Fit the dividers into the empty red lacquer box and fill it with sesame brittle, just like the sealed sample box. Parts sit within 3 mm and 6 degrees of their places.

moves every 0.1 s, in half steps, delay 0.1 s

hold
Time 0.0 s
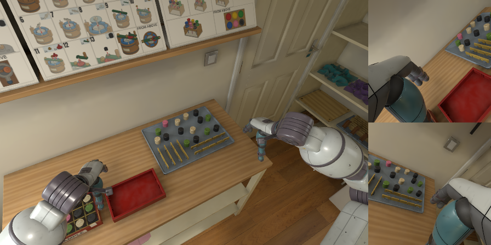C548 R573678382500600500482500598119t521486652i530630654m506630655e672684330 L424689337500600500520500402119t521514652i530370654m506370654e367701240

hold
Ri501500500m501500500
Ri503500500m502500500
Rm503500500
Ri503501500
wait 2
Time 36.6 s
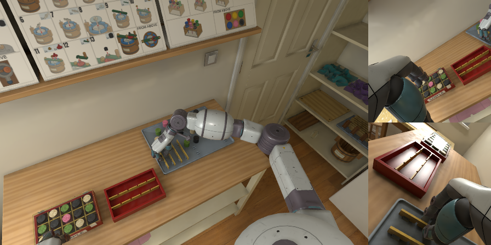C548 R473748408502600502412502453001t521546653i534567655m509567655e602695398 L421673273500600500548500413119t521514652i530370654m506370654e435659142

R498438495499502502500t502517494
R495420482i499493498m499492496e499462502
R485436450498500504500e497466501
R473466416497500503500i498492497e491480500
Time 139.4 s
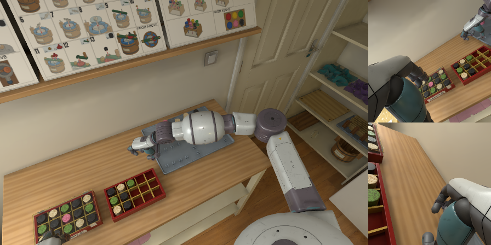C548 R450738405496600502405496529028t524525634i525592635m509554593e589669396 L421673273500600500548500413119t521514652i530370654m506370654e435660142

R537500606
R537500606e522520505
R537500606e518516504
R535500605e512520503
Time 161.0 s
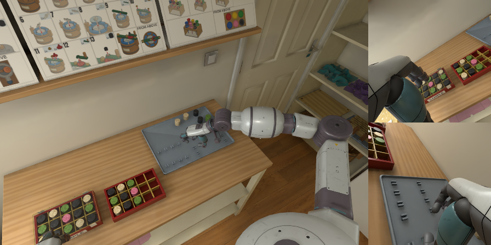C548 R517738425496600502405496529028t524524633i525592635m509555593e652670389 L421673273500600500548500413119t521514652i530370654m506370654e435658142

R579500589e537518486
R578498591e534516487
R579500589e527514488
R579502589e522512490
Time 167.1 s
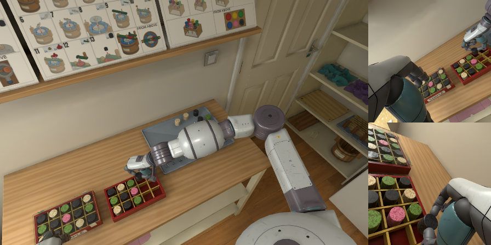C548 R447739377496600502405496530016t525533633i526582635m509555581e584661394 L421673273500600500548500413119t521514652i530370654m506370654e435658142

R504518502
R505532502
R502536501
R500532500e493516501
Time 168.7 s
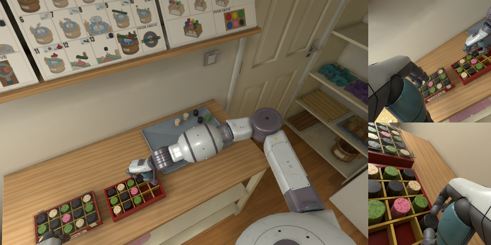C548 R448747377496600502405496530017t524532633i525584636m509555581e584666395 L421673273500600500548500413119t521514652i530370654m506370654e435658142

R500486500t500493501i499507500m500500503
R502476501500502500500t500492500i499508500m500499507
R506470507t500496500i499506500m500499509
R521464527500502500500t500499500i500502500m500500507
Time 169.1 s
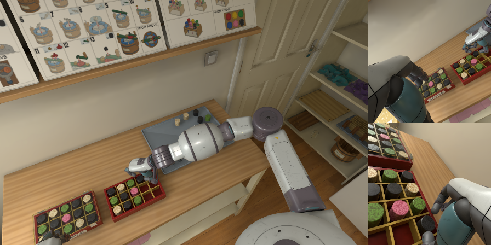C548 R448744377496600502405496530028t524524633i525591635m509554585e584665394 L421673273500600500548500413119t521514652i530370654m506370654e435658142

R539466552500502500500m500500505e549480504
R557476575500504500500m500500503e565488506
R565490585e573500508
R567498591498504499500m500500501e576504507
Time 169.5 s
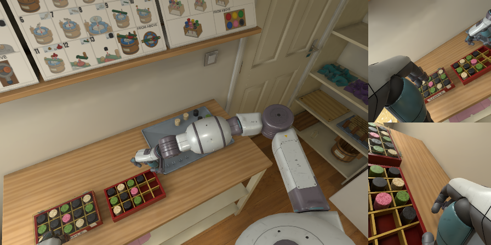C548 R457738388496600502405496532028t524524633i525592635m509554592e593662395 L421673273500600500548500413119t521514652i530370654m506370654e435659142

R568502589500504500500m500500501e570508504
R566502588500506500500e569506502
R566500588e567512501
R566498590500504500500e562508499
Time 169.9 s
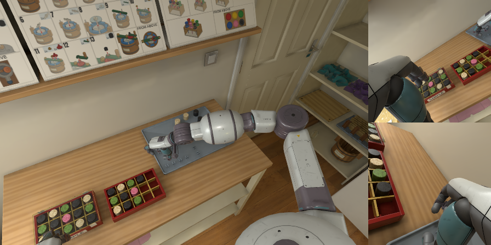C548 R471739406496600502406496535028t524524633i525592635m509554593e608663396 L421673273500600500548500413119t521514652i530370654m506370654e435659142

R567500591501504498500
R567500591501504498500
R568500589500504500500e552516496
R568500589500506500500e548510495
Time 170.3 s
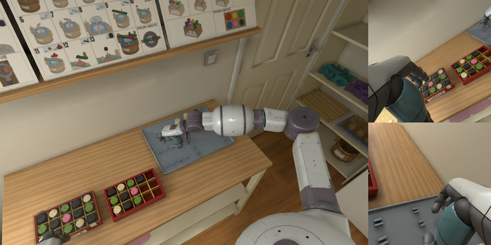C548 R487738426497600502407496538028t524524633i525592635m509554593e624667396 L421673273500600500548500413119t521514652i530370654m506370654e435659142

R568500589e544514495
R566500588500504500500e539516495
R567502591500504500500e535518496
R567500591501506498500e530516496
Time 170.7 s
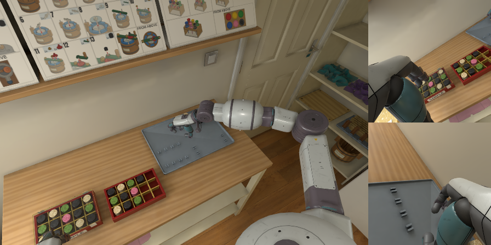C548 R499738442497600502408496540028t524524633i525592635m509554593e630669395 L421673273500600500548500413119t521514652i530370654m506370654e435658142

R568500589e526516496
R566500588500504500500e524514495
R567498591502504501500
R568500589500506500500
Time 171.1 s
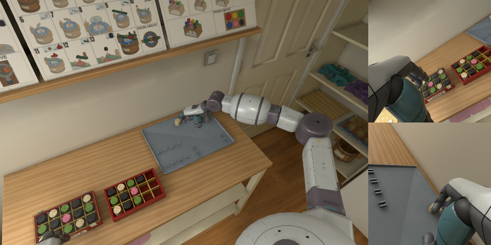C548 R513738460497600502410497543028t524524633i525592635m509554593e636672394 L421673273500600500548500413119t521514652i530370654m506370654e435658142

R565504585
R557512575501504498500e502518501
R544524559e497512501
R524526535503502499500
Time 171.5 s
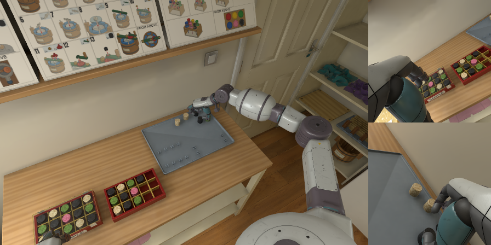C548 R526740476497600501411497545028t524524633i525592635m509554593e638677394 L421673273500600500548500413119t521514652i530370654m506370654e435658142

R509524515
R501514503
R500506500
hold
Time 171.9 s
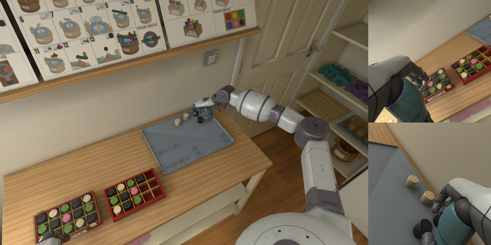C548 R528744480498600502411497546028t524524633i525592635m509554593e637679394 L421673273500600500548500413119t521514652i530370654m506370654e435658142

hold
R503512499t500504500i500496500
R503522499t500505500i501495500
R503528499t500505500i501495500
R500522500t500504500i501495500
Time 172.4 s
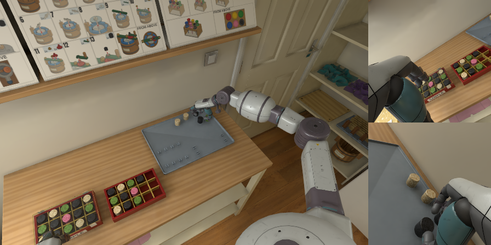C548 R528746479498600502411497546024t524527633i525589635m509554593e638680394 L421673273500600500548500413119t521514652i530370654m506370654e435658142

R501516498i500495500
Rt500502500i500495500
R500500500t499502500i500495500
Rt500498500i500499500
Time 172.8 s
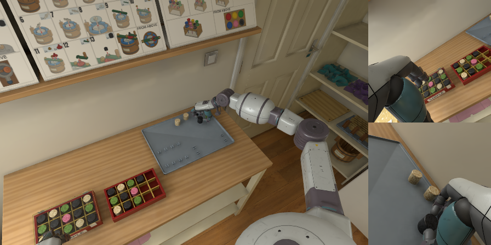C548 R528749479498600502411497546017t524531633i526583635m509554593e638682394 L421673273500600500548500413119t521514652i530370654m506370654e435658142

Rt500501499i500498499m500500498
Rt501502499m500499496
Rt501504499i501497499
Rt500504499i500496499m500500496
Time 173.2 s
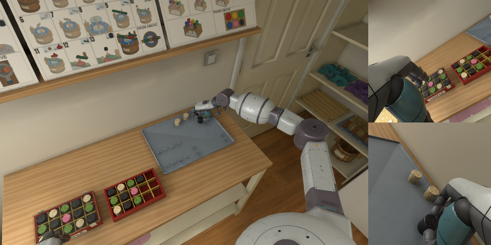C548 R528749479498600502411497546016t524531633i526582635m509554591e638682394 L421673273500600500548500413119t521514652i530370654m506370654e435658142

Ri501496499m500500496
R500496500m500500496
R500484500m500500496
R499466497
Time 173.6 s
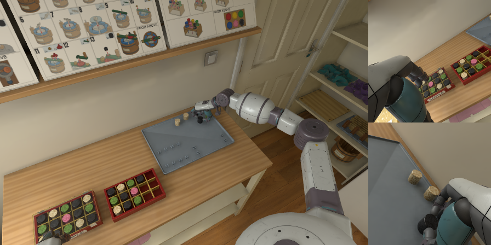C548 R528749479498600502411497546015t525533633i526582636m509554586e638682394 L421673273500600500548500413119t521514652i530370654m506370654e435658142

R492438488499498502500m500501497e506470496
R482422472499496502500e503460497
R464440443500496500500e506464496
R445476415501496498500i500495498m500501498e503474497
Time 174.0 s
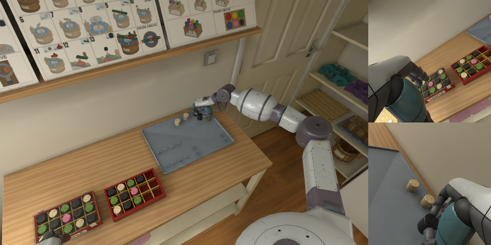C548 R527738477497600502411496545015t525533633i526582636m509554582e639676394 L421673273500600500548500413119t521514652i530370654m506370654e435658142

R437498400500496500500e501478498
R433498399500496500500e496478498
R435500399500496500500e488484501
R435500399497494501500e481484503
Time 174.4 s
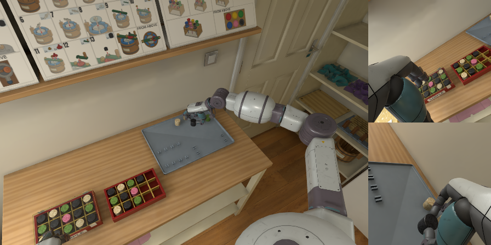C548 R515735459497600503410496542015t524533633i526582636m509555580e639671393 L421673273500600500548500413119t521514652i530370654m506370654e435658142

R437500400497494501500e477478503
R435500399
R433500399500496500500
R435502399500496500500e463484506
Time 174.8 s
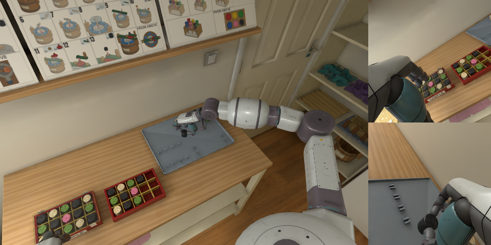C548 R501735438497600503408496540015t524533633i526582636m509555580e635667394 L421673273500600500548500413119t521514652i530370654m506370654e435658142

R435500399497494501500e456478505
R435498399
R435498399500496500500
R436502398500496500500
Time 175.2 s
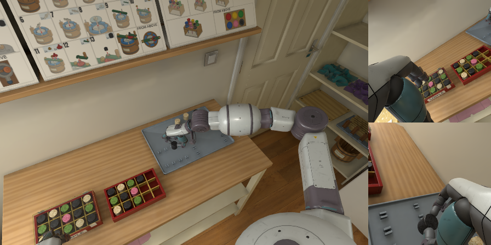C548 R488735418497600502407496537015t524533633i526582636m509555580e626663395 L421673273500600500548500413119t521514652i530370654m506370654e435658142

R437502400500494500500e439488504
R437500400e434482502
R435498399500496500500e430482500
R436500398499496502500e425486498
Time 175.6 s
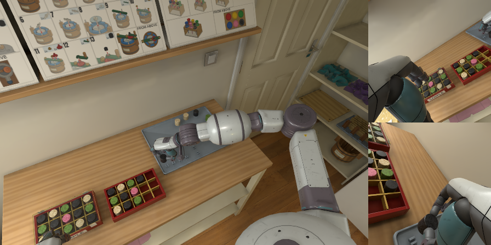C548 R474735398497600502406496534015t524533633i526582636m509555580e613661396 L421673273500600500548500413119t521514652i530370654m506370654e435658142

R435500399500494500500
R438500403
R443502412500496500500e421496492
R452508425499496502500e434496491
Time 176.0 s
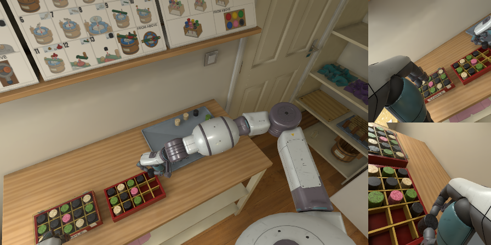C548 R461735377497600502405496531015t524533633i526582636m509555580e597659395 L421673273500600500548500413119t521514652i530370654m506370654e435659142

R469514451e459504495
R486520477e477512499
R496516494e493510501
Re499508502
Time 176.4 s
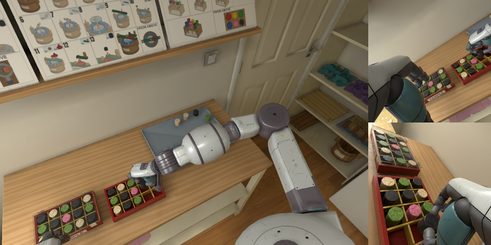C548 R453738366496600502405496530015t524533633i526582636m509555580e587659394 L421673273500600500548500413119t521514652i530370654m506370654e435659142

hold
hold
R502508501
R502520501
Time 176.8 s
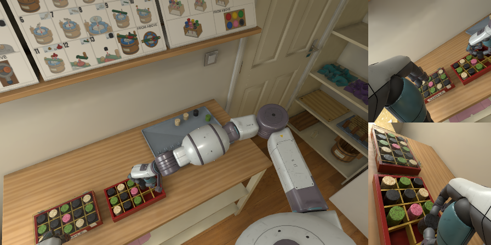C548 R453739366496600502405495530015t524533633i526582636m509555580e587660394 L421673273500600500548500413119t521514652i530370654m506370654e435658142

R502532501
R502536501
R502532501
R500522500e496506500
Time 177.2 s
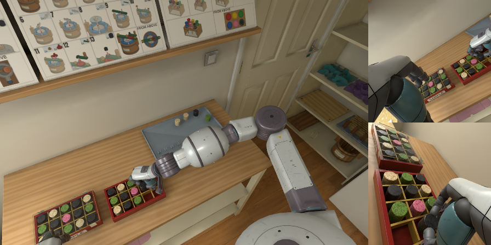C548 R454744366496600502405496530015t524533633i526582636m509555580e587664395 L421673273500600500548500413119t521514652i530370654m506370654e435658142

R500510500e494502499
R501504498e498500499 Le500500500
hold
hold
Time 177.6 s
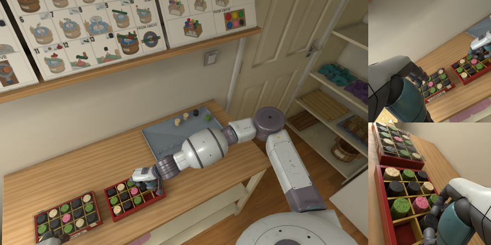C548 R453747366496600502405495530015t524533633i526582636m509555580e586665395 L421672273500600500549500413119t521514652i530370654m506370654e435658142

hold
Rt500501500i500497499
Rt500500499i500499500
Ri500501500
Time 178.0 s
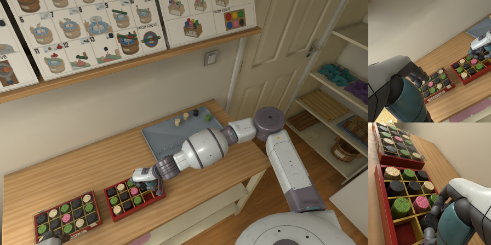C548 R454747366496600502405496530015t524533633i526582636m509555580e586665395 L421673273500600500548500413119t521514652i530370654m506370654e435659142

Rt500499500
Rt500499500i500501499
Rt500498500
R500494500t500494500i500504499
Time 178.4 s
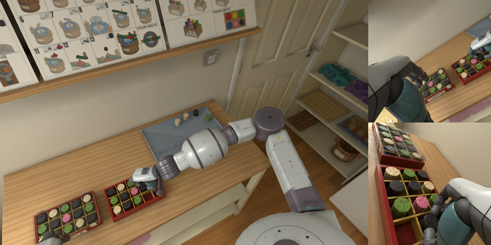C548 R454747366496600502405496530017t524532633i525584636m509555580e586665395 L421673273500600500548500413119t521514652i530370654m506370654e435659142

R500486500t500490502i499509499m500499506
R501474503t500492501i499508500m500500507
R502466510t500498500i499504500m500500507
R512462538m500500507
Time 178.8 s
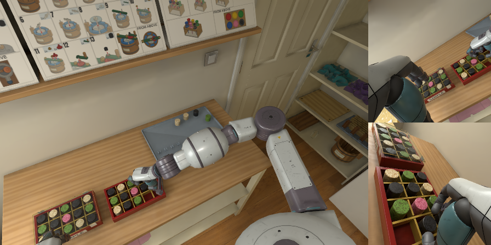C548 R454745366496600502405496530029t524523634i525591635m509555585e587664395 L421673273500600500548500413119t521514652i530370654m506370654e435659142

R524466569e545480502
R533480595m500500504e555490504
R538492608m500500502e559502506
R539502611e554510506
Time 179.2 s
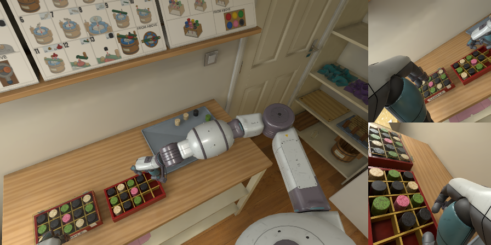C548 R458738378496600502405495530028t524525633i524592635m509555592e595660395 L421673273500600500548500413119t521514652i530370654m506370654e435658142

R538498613
R538500613
R538500613
R538502613e534514502
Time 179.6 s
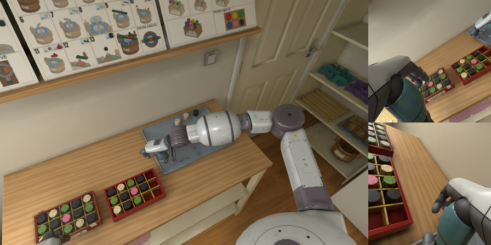C548 R466738401496600502405496529028t524525633i524592635m509554593e606663396 L421673273500600500548500413119t521514652i530370654m506370654e435658142

R538502613
R538500613
R539498611
R539500611e512522503
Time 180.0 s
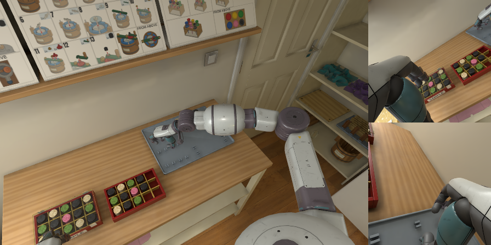C548 R474738424496600502404496529028t524525633i524592635m509554593e612668397 L421673273500600500548500413119t521514652i530370654m506370654e435659142

R539500611501502498500
R538498613
R538502613
R538502613e486524503
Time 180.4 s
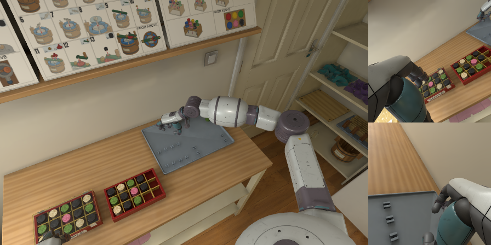C548 R482738446497600501405497530028t524525633i524592635m509554593e614673398 L421673273500600500548500413119t521514652i530370654m506370654e435659142

R538504608
R532508597
R527524577
R514528548
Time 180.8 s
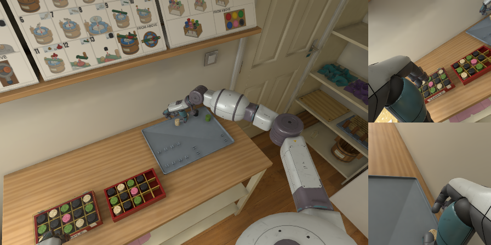C548 R490739468497600501405497530028t524525633i524592635m509554593e610679398 L421673273500600500548500413119t521514652i530370654m506370654e435658142

R506526520
R501516503
hold
hold
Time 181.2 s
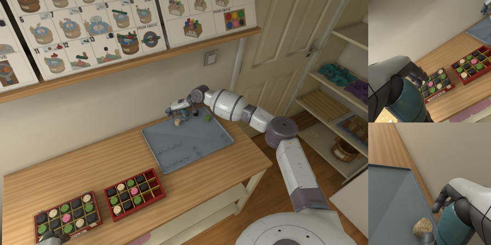C548 R492744474497600501405497530028t524525633i524592635m509554593e607683398 L421673273500600500548500413119t521514652i530370654m506370654e435658142

R500500500
R500504500t500502500i500498500 Le496512505
R500514500t500505500i501495500
R500524500
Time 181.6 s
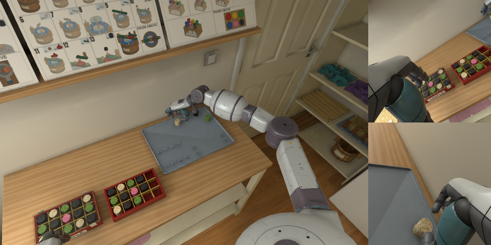C548 R492744474497600502405497530028t524525633i525592635m509554593e607684398 L421673273500600500549500413119t521514652i530370654m506370654e435659142

R499522502t500504500i501495500
R500524500i500495500
R500516500t500502500i500495500
Rt499502500i500495500
